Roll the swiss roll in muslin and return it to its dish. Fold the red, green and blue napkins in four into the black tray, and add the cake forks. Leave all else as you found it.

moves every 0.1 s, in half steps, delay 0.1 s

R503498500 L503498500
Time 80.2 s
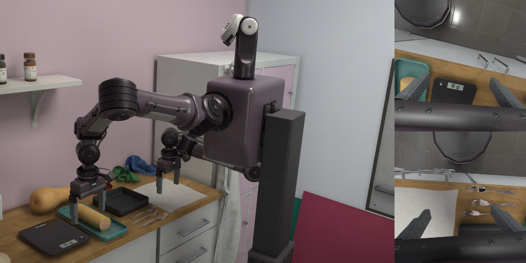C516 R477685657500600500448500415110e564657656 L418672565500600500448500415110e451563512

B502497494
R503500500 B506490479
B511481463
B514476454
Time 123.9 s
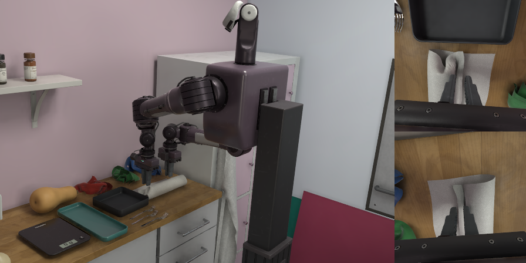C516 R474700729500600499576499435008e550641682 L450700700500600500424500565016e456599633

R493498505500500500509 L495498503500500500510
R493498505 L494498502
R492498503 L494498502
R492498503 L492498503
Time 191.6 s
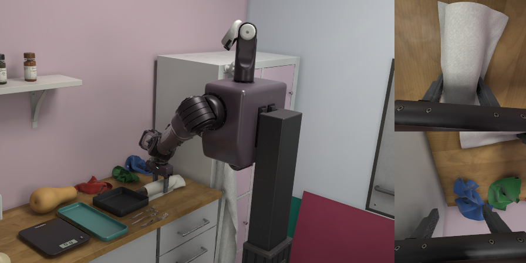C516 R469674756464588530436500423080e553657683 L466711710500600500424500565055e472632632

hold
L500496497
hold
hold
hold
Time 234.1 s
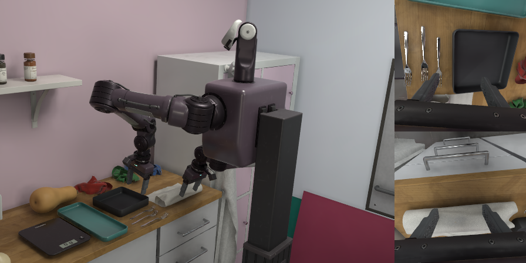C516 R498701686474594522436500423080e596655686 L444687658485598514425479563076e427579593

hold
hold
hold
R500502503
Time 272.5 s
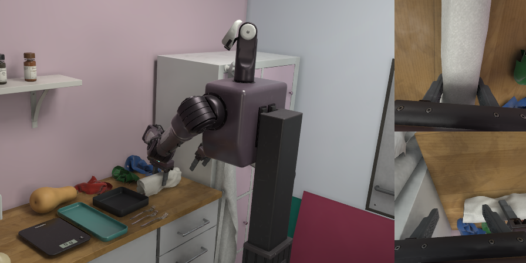C516 R507684721462587532436500423080e589657643 L464704716490599509425486564053e471633630

hold
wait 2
Le490482510
Le481466515
Le481462518
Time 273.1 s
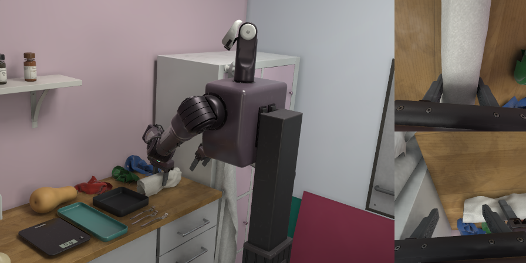C516 R508684721462587532436500423080e589657643 L464704716490599509425486564053e469630632

L500498497e484462519
Le487464516
Le490464517
Le491466516
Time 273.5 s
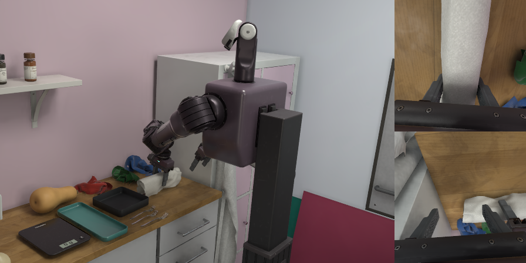C516 R507684721462587532436500423080e589657643 L464704716490599509425486564053e466624634

Le493466515
Le496466515
Le498468514
Le498466514
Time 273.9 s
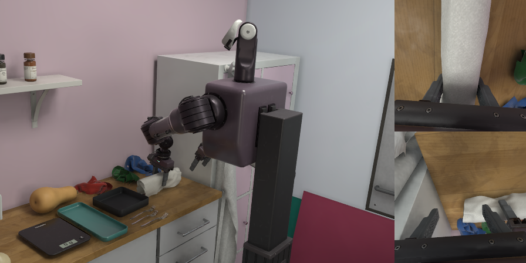C516 R507684721462587532436500423080e589657643 L464704716490599509424486564053e464617637

Le500466514
Le503466515
Le504468512
Le505468514
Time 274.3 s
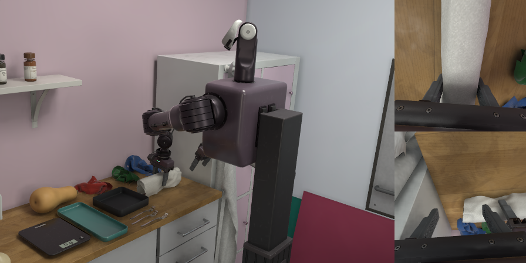C516 R507684721462587532436500423080e589657643 L464704716490599509424486564053e464610640

Le505468511
L501490494501498502500
L500484493
L496476491502498499500
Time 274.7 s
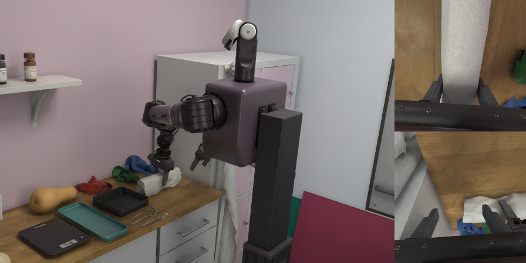C516 R508684721462587532436500423080e589657643 L464703716489599509424486563053e463603642

L495468486502496499500e477478492
L494462485503494500500
L496462483503494500500
L492468481503492500500
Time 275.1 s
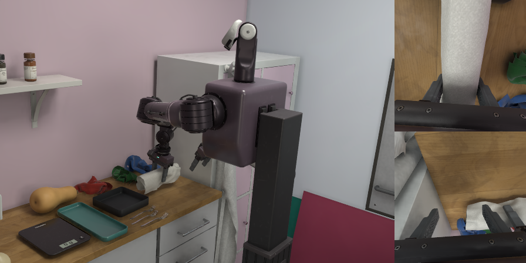C516 R507684721462587532436500423080e589657643 L463697714489599510422485561053e458599640

L491476480500492500500
L488486476500490500500
L488494472502488499500
L482496464502486499500
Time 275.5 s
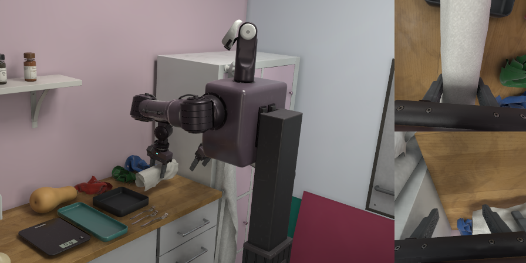C516 R507684721462587532436500423080e589657643 L461692710488599510419484556053e453597636

L475496457500482497500
L469496449500480497500
L465498444500478497500
L462498439502476496500e459498448
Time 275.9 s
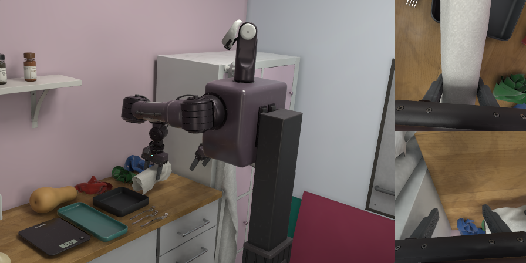C516 R507684721462587532436500423080e589657643 L455692701488599510412485545053e445597628

L460496435501474494500e459496441
L457496432501472494500e461496437
L456498431501472494500
L456498431502472496500
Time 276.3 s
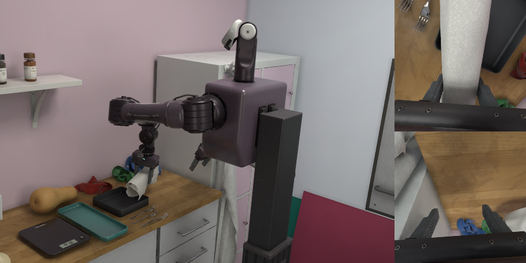C516 R507684721462587532436500423080e588657643 L446692687490599509404488526053e436597615

L456498431500472497500
L456498433499472496500
L458496437501472494500
L460498440500472497500
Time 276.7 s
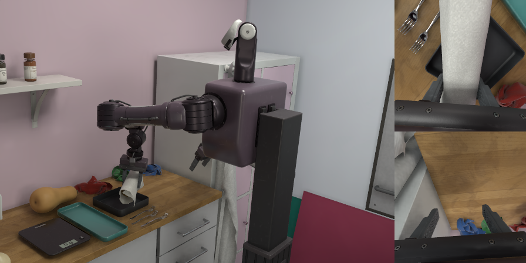C516 R507684720462587532436500423080e588657643 L435692671492599507400492502053e428597596

L463498443500474497500
L468498447500474497500e492494454
L467498450500474497500
L466500448498472497500
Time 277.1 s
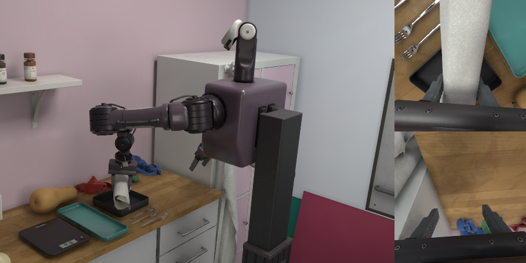C516 R507684720462587532436500423080e589657643 L427692659493600506402494483053e427597586

L464502445498470497500
L464502445499470496500
L464502445499470496500
L464504445498470497500
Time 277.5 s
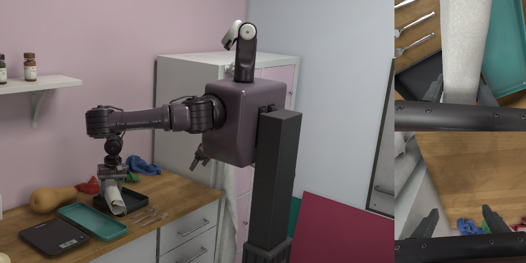C516 R507684720462587532436500423080e589657643 L419692648495600504408497462053e427597576

L465504446498470497500
L467504450499470498500e504498471
L468506451499472498500e503494476
L472506456498474497500
